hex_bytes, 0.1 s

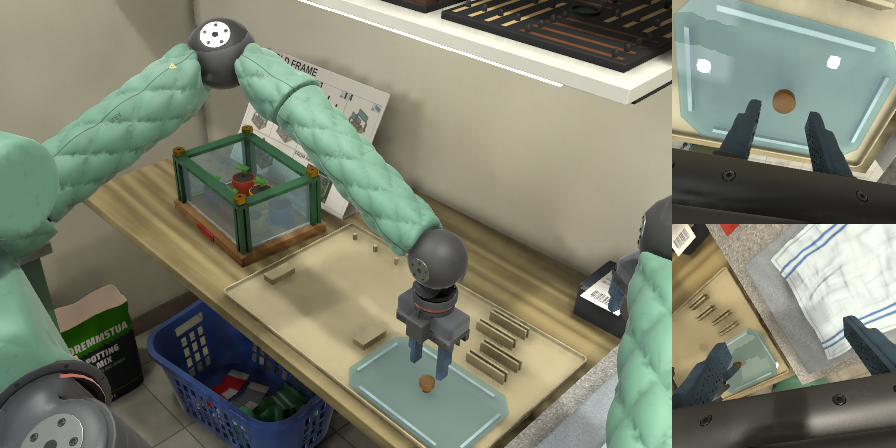R 379 612 674, 15 94 31, 39 23 -89, 110. L 148 845 877, 0 100 0, 68 0 -73, 44. Base. Camera 920, 0 55 84, 100 0 0

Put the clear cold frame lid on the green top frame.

8008008008008008000007FC80387E800800800988800800800
